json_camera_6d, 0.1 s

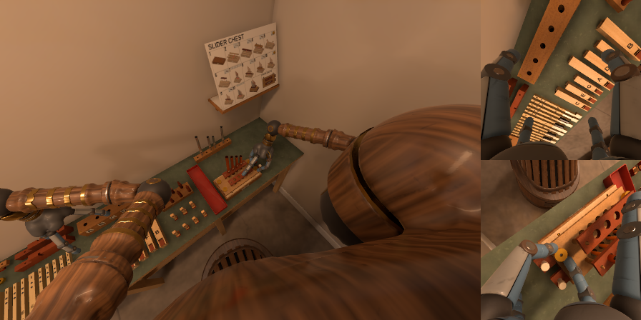R 99 46 1019, -30 78 55, -75 -55 37, 24, tips 0 -22 179, 142 0 161, 0 22 179, -146 0 157. L -704 281 696, 0 56 83, 91 -35 24, 195, tips 0 110 179, 110 0 179, 0 -110 179, -110 0 179. Base. Head -25 56. Camera 1716, 0 -55 -83
{"right": {"position": [0.099, 0.046, 1.019], "rotation": [-0.589, 0.307, -0.747, -0.752, -0.546, 0.369], "gripper": 0.024, "thumb": [0.000, -0.022, 0.179], "index": [0.142, 0.000, 0.161], "middle": [0.000, 0.022, 0.179], "ring": [-0.146, 0.000, 0.157]}, "left": {"position": [-0.704, 0.281, 0.696], "rotation": [-0.424, -0.753, 0.503, 0.906, -0.352, 0.236], "gripper": 0.195, "thumb": [0.000, 0.110, 0.179], "index": [0.110, 0.000, 0.179], "middle": [0.000, -0.110, 0.179], "ring": [-0.110, 0.000, 0.179]}, "base": [0.000, 0.000, 0.000], "head": [-0.438, 0.980]}

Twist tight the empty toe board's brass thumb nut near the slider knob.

{"right": {"position": [0.098, 0.047, 1.019], "rotation": [-0.589, 0.308, -0.747, -0.752, -0.547, 0.368], "gripper": 0.008, "thumb": [0.000, -0.016, 0.176], "index": [0.146, 0.000, 0.158], "middle": [0.000, 0.014, 0.175], "ring": [-0.145, 0.000, 0.158]}, "left": {"position": [-0.704, 0.281, 0.696], "rotation": [-0.424, -0.753, 0.503, 0.906, -0.352, 0.235], "gripper": 0.195, "thumb": [0.000, 0.110, 0.179], "index": [0.110, 0.000, 0.179], "middle": [0.000, -0.110, 0.179], "ring": [-0.110, 0.000, 0.179]}, "base": [0.000, 0.000, 0.000], "head": [-0.435, 0.980]}
